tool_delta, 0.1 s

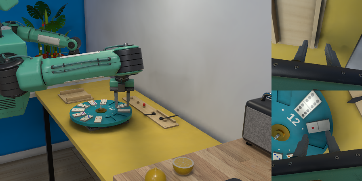R -63 615 1547, 0 100 0, 100 0 -3, 42. L -348 617 1941, 0 100 0, -46 0 89, 42. Base. Camera 1461, 0 33 94, 100 0 0

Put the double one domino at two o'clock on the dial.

R457537501500500501500 L500500500 B500500500
